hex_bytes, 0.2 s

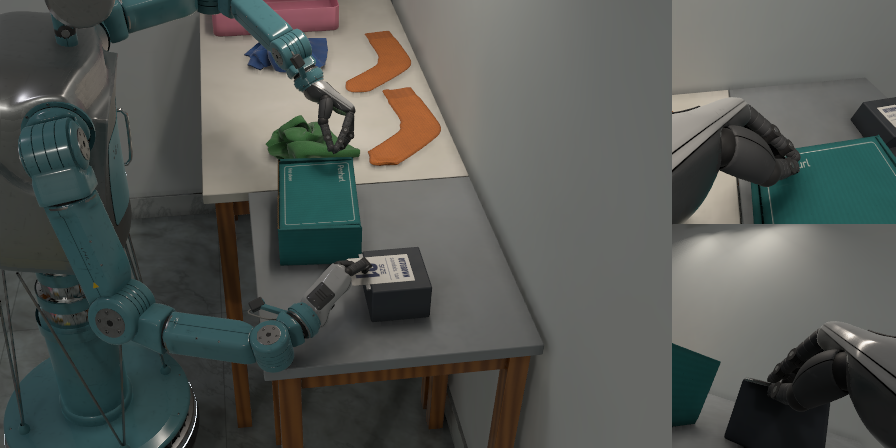R 34 1042 1232, 50 37 78, 52 -85 7, 1, tips 15 41 124, 22 52 126, 4 61 125. L -4 972 1551, -7 70 -71, -96 -24 -14, 0, tips 15 -41 124, 22 -51 126, 4 -52 125. Base. Camera 1119, 0 60 80, 100 0 0

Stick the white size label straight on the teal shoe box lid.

81A8017E3800800800FFF800800800800800800800800800802809804800800800FFF800800800800800800800800800800800800
